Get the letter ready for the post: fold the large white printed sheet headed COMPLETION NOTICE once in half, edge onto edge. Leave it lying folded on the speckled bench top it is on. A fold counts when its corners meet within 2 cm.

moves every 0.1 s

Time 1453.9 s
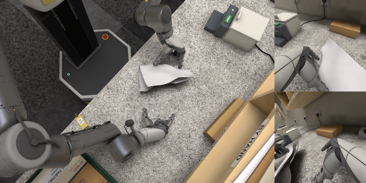C577 R515722283514565575597504478068t509494634i516609635m507548580r489543571e429621250 L526726336476582448405470496067t509507634i517393636m507453580r489456572e527688447

L500504501
Lt500499500
Lt500496501i499500500m500500498r500500498
L500502500501500501500t500496501m500500497r500500497
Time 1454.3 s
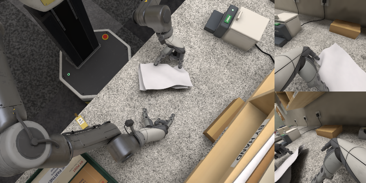C577 R515722283514565575597504478068t509494634i516609635m507548580r489543571e429621250 L526726336477582448405471496065t510504634i517394636m507453579r489456570e526688448

Lm500500497r500500497
Lm500500497r500499497
hold
Lm500500498
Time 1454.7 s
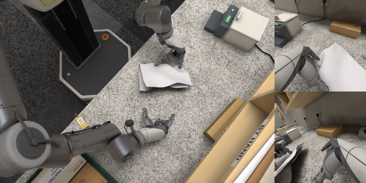C577 R515722283514565575597504478068t509494634i516609635m507548580r489543571e429621250 L526726336477583449404471495063t510503635i517394636m507453576r489455567e526688447

hold
hold
hold
hold
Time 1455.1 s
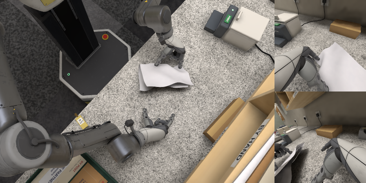C577 R515722283514565575597504478068t509494634i516609635m507548580r489543571e429621250 L526726336477583449404471495063t510503635i517394636m507453575r489455567e526688447

hold
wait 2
L499501501
L499500501
L499499500
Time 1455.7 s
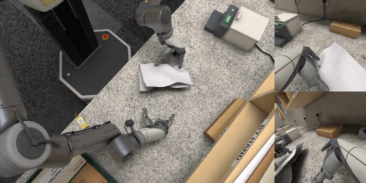C577 R515722283514565575597504478068t509494634i516609635m507548580r489543571e429621250 L526726336477583449405471495063t510503635i517394636m507453575r489455567e527688447

L499498500
L499497501
L499497501
L499496501r500500499
